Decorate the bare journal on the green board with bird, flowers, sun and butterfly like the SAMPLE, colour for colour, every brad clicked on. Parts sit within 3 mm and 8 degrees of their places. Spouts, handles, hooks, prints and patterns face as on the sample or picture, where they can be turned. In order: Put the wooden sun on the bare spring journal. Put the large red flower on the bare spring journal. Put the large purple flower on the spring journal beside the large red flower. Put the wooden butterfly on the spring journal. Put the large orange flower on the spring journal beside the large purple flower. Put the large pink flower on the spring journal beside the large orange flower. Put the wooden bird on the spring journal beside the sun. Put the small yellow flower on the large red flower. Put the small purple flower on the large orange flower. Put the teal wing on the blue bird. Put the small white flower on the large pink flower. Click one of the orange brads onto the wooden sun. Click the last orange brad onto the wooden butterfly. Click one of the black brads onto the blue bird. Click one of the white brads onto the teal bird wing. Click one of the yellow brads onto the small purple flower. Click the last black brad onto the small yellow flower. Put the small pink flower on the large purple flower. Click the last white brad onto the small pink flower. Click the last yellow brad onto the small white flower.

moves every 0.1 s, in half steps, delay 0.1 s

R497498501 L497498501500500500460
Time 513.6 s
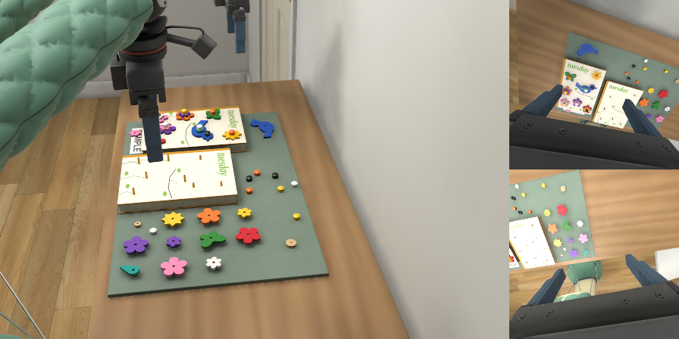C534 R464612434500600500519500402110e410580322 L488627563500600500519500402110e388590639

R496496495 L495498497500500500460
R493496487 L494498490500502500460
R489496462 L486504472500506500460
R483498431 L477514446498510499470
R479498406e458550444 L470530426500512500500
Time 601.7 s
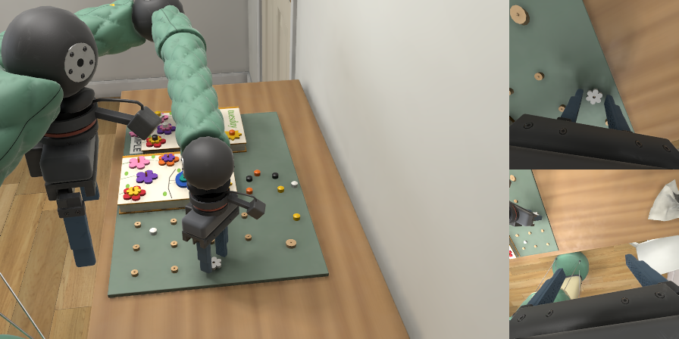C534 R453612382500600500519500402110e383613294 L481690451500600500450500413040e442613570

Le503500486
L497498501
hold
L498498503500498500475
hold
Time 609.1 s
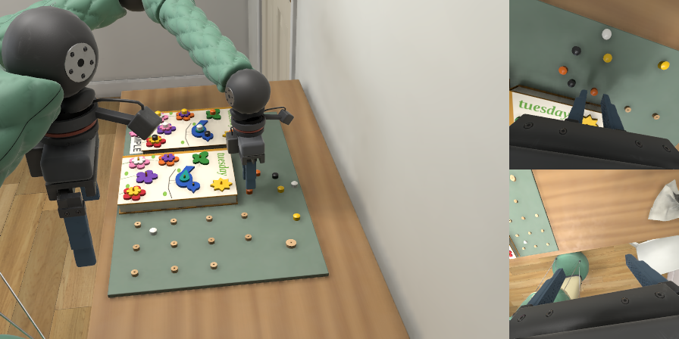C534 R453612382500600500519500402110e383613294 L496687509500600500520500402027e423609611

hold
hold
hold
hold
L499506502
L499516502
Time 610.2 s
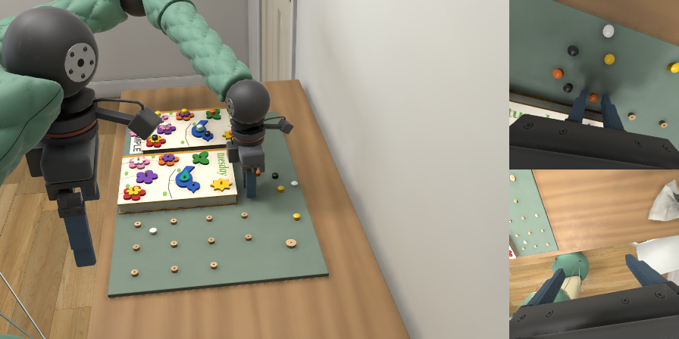C534 R453612382500600500519500402110e383613294 L496692509500600500519500402027e424613611

L497498501500500500473
hold
hold
hold
L499490502e505496491
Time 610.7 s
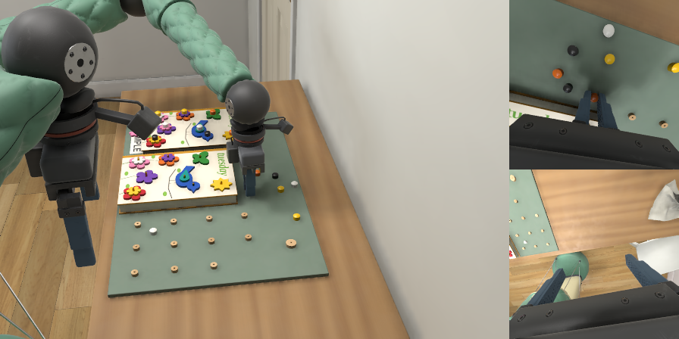C534 R453612382500600500519500402110e383613294 L496692509500600500519500402013e424613611

L499478502
L497460501
L495446502
L484446500
L462464495
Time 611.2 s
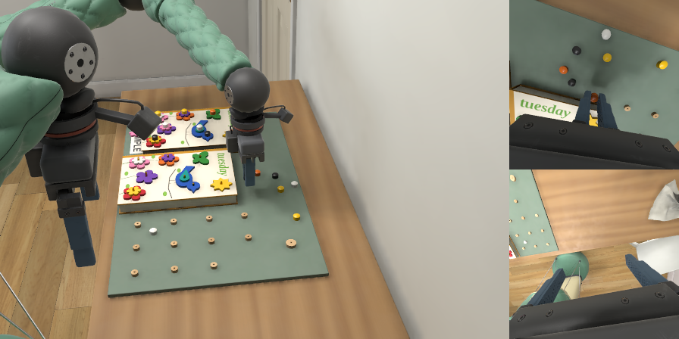C534 R453612382500600500519500402110e383613294 L495684509500600500519500402013e423609611

L441484490e493488505
L432494487e492490507
L441496488e495494504
L461498492
L482498499
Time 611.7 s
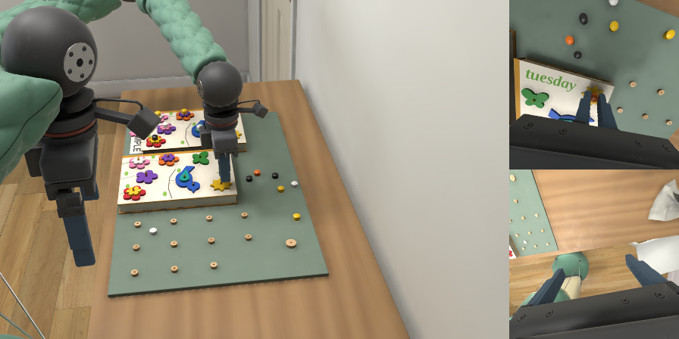C534 R452612382500600500519500402110e383613294 L482681506500600500519500402013e419605614

hold
L497498501
hold
L497496501
hold
hold
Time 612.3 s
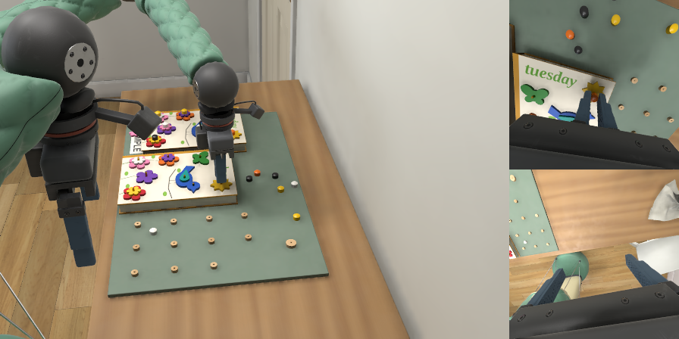C534 R453612382500600500519500402110e383613294 L481681506500600500519500402013e419604615

hold
L499500502
hold
L498502503
L498504503
L498508503
L497508501
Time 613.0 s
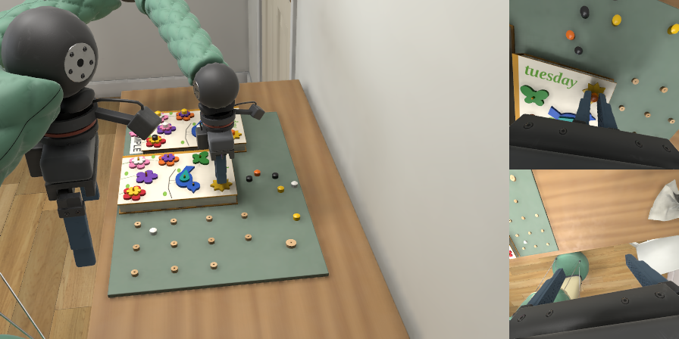C534 R453612382500600500519500402110e383613294 L481682506500600500519500402013e419605615

L497504501
L497504501
hold
hold
hold
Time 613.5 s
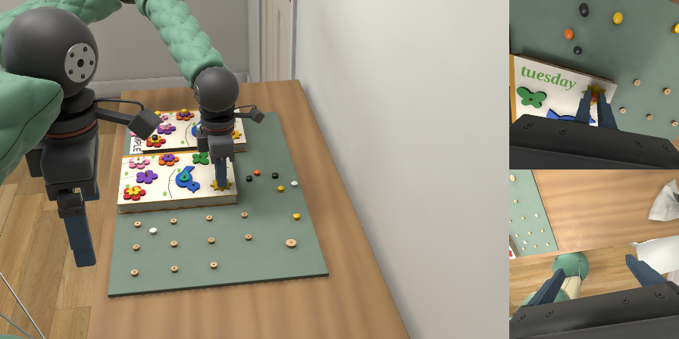C534 R453612382500600500519500402110e383613294 L481683506500600500519500402013e419606615

L497504501
L499512502
L499516502
L499520502
L498520503
hold
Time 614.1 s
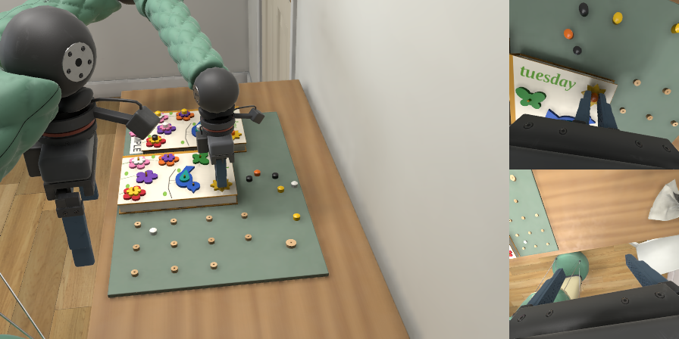C534 R452612382500600500519500402110e383613294 L481684506500600500519500402013e420607615

hold
L498512503
L496504503
L496500503
L496496503
L496494503
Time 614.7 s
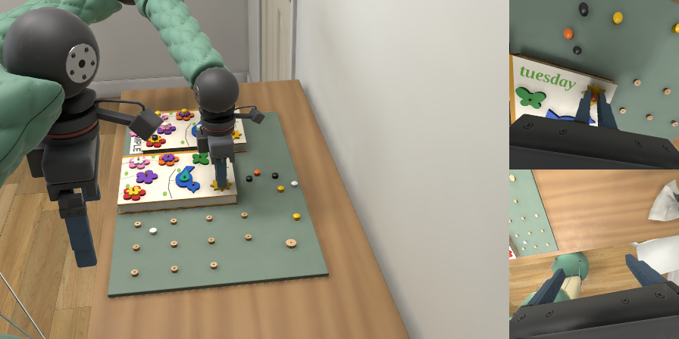C534 R453612382500600500519500402110e383613294 L481684506500600500519500402013e419607615

hold
hold
L497496501
hold
hold
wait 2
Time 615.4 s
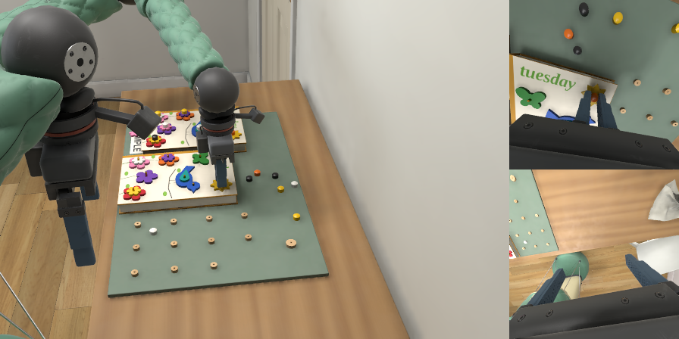C534 R453612382500600500519500402110e383613294 L481684506500600500520500402013e419607615

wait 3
L497498501500500500510
L497498501500500500509
hold
hold
L499494502
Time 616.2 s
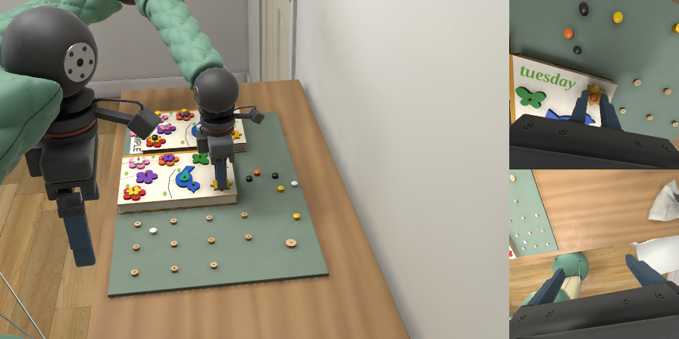C534 R453612382500600500519500402110e383613294 L481684506500600500520500402022e420607615

L500482504
L502472508500500500505
L519474524
L536484543
L558494564e495514513
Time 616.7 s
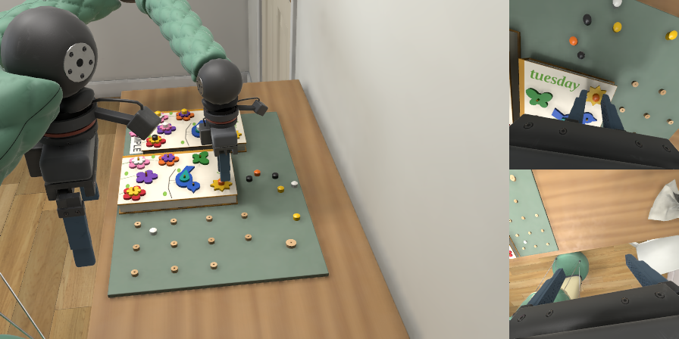C534 R452612382500600500519500402110e383613294 L484680509500600500520500402027e419606616

L568504575e495516513
L565524573
L549540557
L527534533501500498500
L514518517
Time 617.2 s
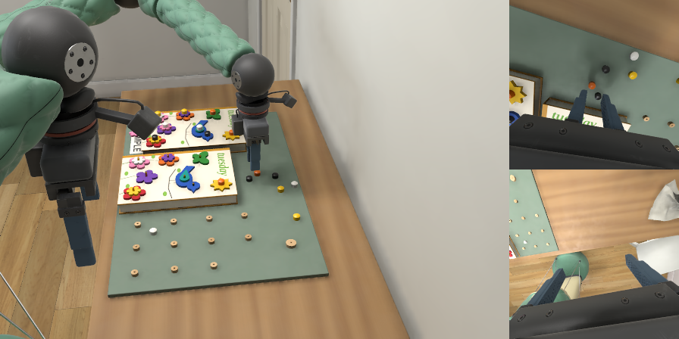C534 R453612382500600500519500402110e383613294 L498685525499600500520500402027e417610620

hold
L499500502
L497498501
hold
hold
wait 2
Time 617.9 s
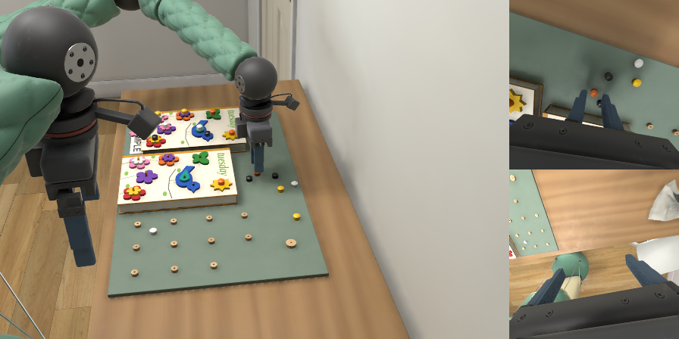C534 R453612382500600500519500402110e383613294 L500687526500600500520500402027e417612621

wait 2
L499506502
L499516502
L499520502
L497516501
L497510501
hold
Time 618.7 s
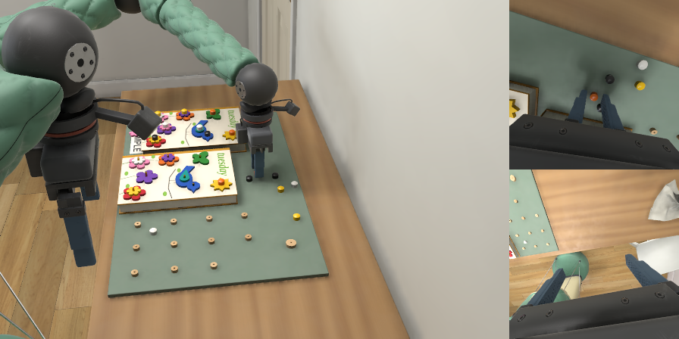C534 R453612382500600500519500402110e383613294 L500691526500600500520500402027e417614621

hold
L499498502498500499473
hold
L497498501500500500500
hold
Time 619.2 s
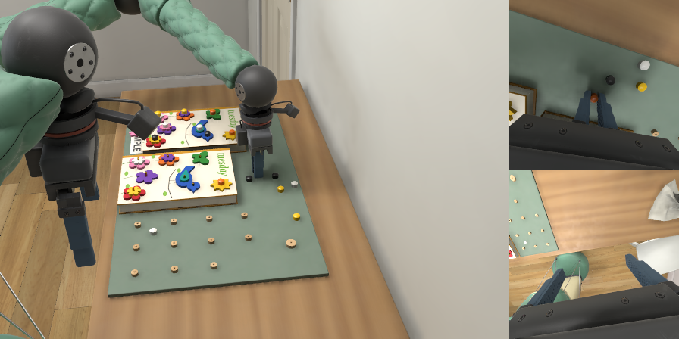C534 R453612382500600500519500402110e383613294 L500692526500600500520500402013e417615621

L497494501
L499486502e505492491
L496472503e501486494
L482454504
L462444506
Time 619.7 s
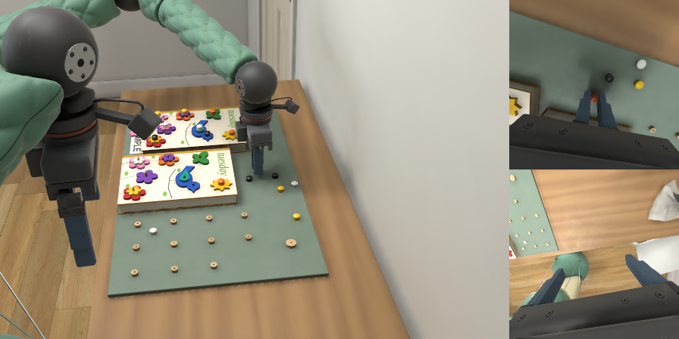C534 R453612382500600500519500402110e383613294 L499688526500600500520500402013e417612620

L433454513
L408472518e459488541
L395490520e454492545
L396496518e455496544
L412498515e463502537
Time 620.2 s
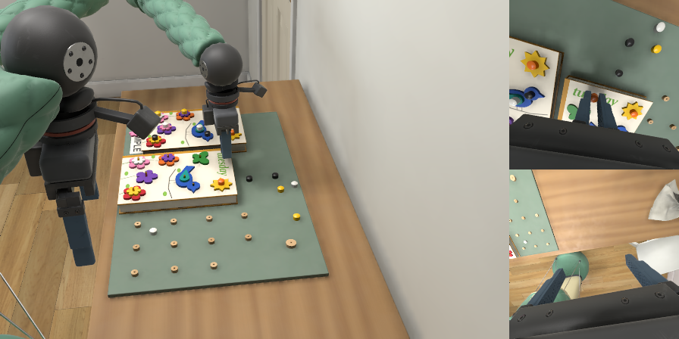C534 R452612382500600500519500402110e383613294 L480681530501600500520500402013e407608630

L430500511e475506525
L457498508e486502513
L477498504
L492496502
hold
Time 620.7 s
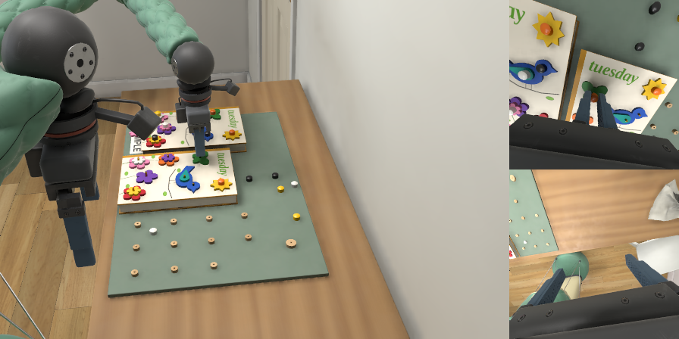C534 R453612382500600500519500402110e383613294 L467681532500600500519500402013e399607637

hold
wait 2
L499500502
L498502503
L498504503
L498506503
